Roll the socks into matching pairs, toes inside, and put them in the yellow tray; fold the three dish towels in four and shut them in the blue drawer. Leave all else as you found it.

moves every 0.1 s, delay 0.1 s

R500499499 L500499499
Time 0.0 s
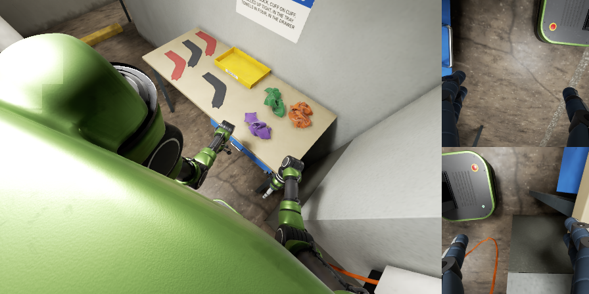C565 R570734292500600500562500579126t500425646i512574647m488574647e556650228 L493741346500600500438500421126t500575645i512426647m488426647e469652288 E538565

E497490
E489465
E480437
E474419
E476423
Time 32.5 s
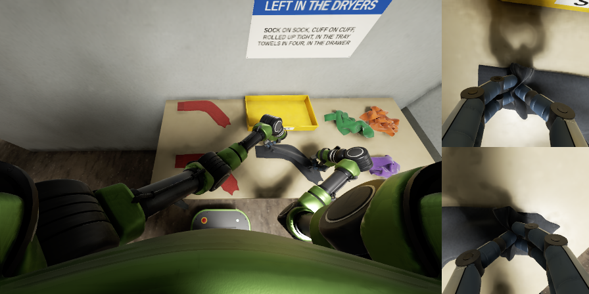C563 R625701325508600502567496426000t500493645i512504648m488505646e565654257 L568701358494599508600505505000t500507645i512494647m488495646e491629294 E500563

R493515489 L493515488
R494515490 L494514491
R495513493 L495513493
R497511495 L496511495
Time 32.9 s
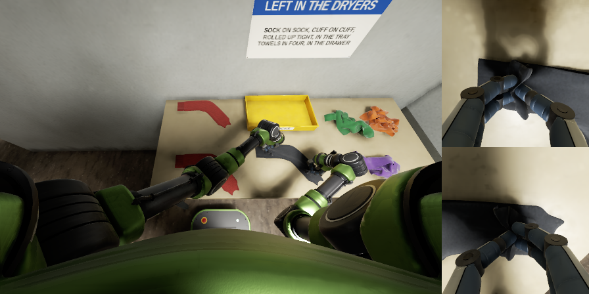C563 R623706323508600502567496426000t500493645i512504648m488505646e563654255 L566705356494599508600505505000t500507645i512494647m488495646e490631292 E500563

R498508497 L497508496
R498505497 L498505498
hold
hold
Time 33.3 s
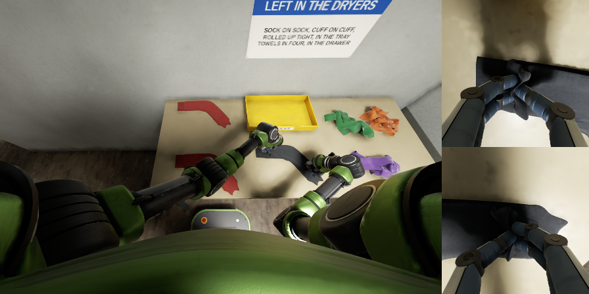C563 R623708322508600502567496426000t500493645i512504648m488505646e562654255 L566708355494599508600505505000t500507645i512494647m488495646e489632292 E500563

R499500499
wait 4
R500500499t500519489i500483491m500486493 Lt500480489i500517491m500514492
R500500498t500503496i500499496m500501498 L497500499t500496496i500501497m500500498
R501500497t500484500i500516499m500518500 L496500498t500516500i500483499m500483500
R502500496t500478501i500522499m500523501 L494500498t500522500i500483499m500477500
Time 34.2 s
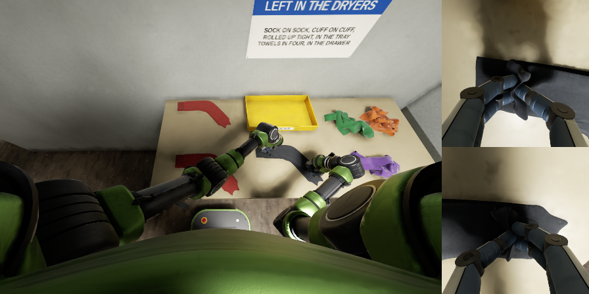C563 R623708322508600502567496426000t500492645i512504647m488505646e562654255 L566708355495600508600505505000t500507645i512494647m488494646e490632292 E500563

R502499496t500475502i500525500m500525501 L494500499t500525501i500477500m500476500
R502499496t500480500i500516500m500520500 L494499499t500520500i500486500m500486500
R502500496t500485500i500507500m500514500 L495500499t500514500i500493501
R502500496m500504500 L495500499m500499501
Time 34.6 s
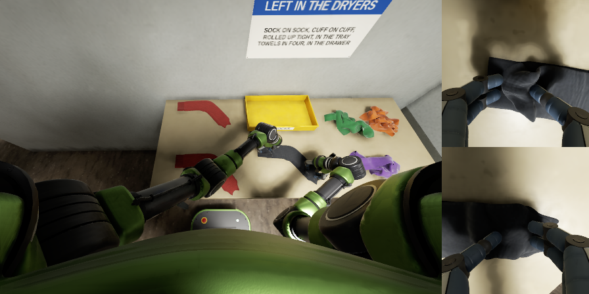C563 R624708321508600502567496426042t500470645i512527646m488530646e562654255 L565708355494600508600505505041t500531645i512473646m488471646e488633291 E500563

R502500496t500504500i500497500m500496500 L495500499
R502500496t500516498i500491499m500487499 L494499499t500501501m500501501
R503500496t500526494i500485496m500481496 L494499499t500499501m500501500
R503499496t500525493i500484496m500482496 L494500499t500497501
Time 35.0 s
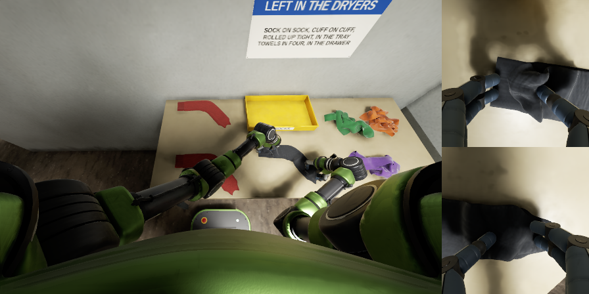C563 R625708320508600502567496426044t500468645i512526646m488531646e562654255 L563708355495600508600505505050t500538645i512471647m488470647e487634291 E500563

R503499496t500515496 L494500499t500495501
R502499496t500503501i500496500m500496500 L494500498t500495500
R502499496t500496504i500500502m500500502 Lt500494500
Rt500495504m500502503 L495500499t500495500
